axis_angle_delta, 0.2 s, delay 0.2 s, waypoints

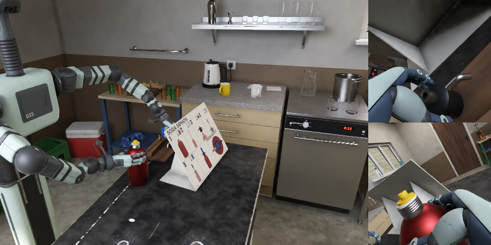R 447 194 158, 0 99 -14, 100 0 0, 77, tips 14 -4 105, 18 83 106, 4 88 105, -10 89 103. L 441 561 57, -1 -1 -100, -100 -10 1, 58, tips 13 -4 104, 20 -74 105, 5 -75 105, -8 -34 55. Base. Camera 1128 -721 788, -39 83 -40, 91 42 -2

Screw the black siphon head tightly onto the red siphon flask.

right position: 0.1 -0.2 -0.4; rotation: -0.75 0.56 0.35 0.9; gripper: 6.3; thumb: -0.2 3.6 -0.1; index: -0.2 -1.0 0.1; middle: 0.0 -0.8 0.1; ring: 0.1 -0.8 0.2
left position: 0.1 -0.1 -0.8; rotation: 0.57 -0.02 0.82 0.1; gripper: 5.9; thumb: 0.0 -0.1 0.0; index: 0.0 0.0 0.0; middle: 0.0 0.0 0.0; ring: 0.0 0.0 0.0
base: 0.0 0.0 0.0
